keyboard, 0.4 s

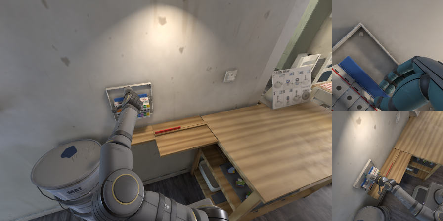R -198 394 608, -17 80 57, -23 -60 77, 14, tips 13 26 104, 18 53 105, 4 54 106. Base. Head -17 38. Camera 1527, 0 62 78, 100 0 0

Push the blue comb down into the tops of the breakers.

> r6 s1 x2 index -1 -1 1 middle 0 -1 0
